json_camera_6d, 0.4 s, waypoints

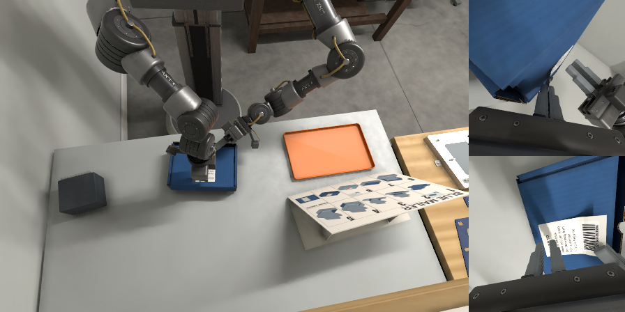R -105 64 826, -5 47 88, 0 -88 47, 13. L -79 -19 870, -78 62 8, 3 16 -99, 0. Base. Camera 910, 4 -35 -94
{"right": {"position": [-0.105, 0.064, 0.826], "rotation": [-0.999, -0.018, -0.042, -0.004, -0.881, 0.473], "gripper": 0.013}, "left": {"position": [-0.079, -0.019, 0.870], "rotation": [0.621, 0.769, 0.149, 0.033, 0.164, -0.986], "gripper": 0.000}, "base": [0.000, 0.000, 0.000]}

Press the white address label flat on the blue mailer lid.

{"right": {"position": [-0.107, 0.072, 0.850], "rotation": [-0.999, -0.018, -0.042, -0.004, -0.879, 0.476], "gripper": 0.013}, "left": {"position": [-0.078, -0.019, 0.871], "rotation": [0.621, 0.769, 0.149, 0.032, 0.165, -0.986], "gripper": 0.014}, "base": [0.000, 0.000, 0.000]}
